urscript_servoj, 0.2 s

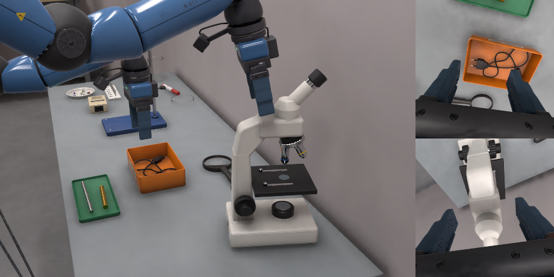R joints -27 45 61 -5 -96 27, 657 56 1103, 20 0 -98, 2 100 0, 88. L joints 13 -3 109 0 -106 4, 405 289 963, 0 0 -100, -28 96 0, 70. Torso joints 835. Base. Camera 487 -797 1411, 7 91 -41, 100 -9 -3
servoj([-0.4728, 0.7828, 1.0717, -0.0952, -1.6757, 0.4733]) # right
rq_move(16) # right
servoj([0.2200, -0.0519, 1.8984, -0.0015, -1.8494, 0.0650]) # left
rq_move(64) # left
set_torso([0.835])
set_base([0.000, 0.000, 0.0000])

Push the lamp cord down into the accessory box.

servoj([-0.4765, 0.7589, 1.1277, -0.0963, -1.7075, 0.4738]) # right
servoj([0.2207, -0.0527, 1.8998, -0.0005, -1.8496, 0.0644]) # left
set_base([0.000, 0.000, -0.0001])
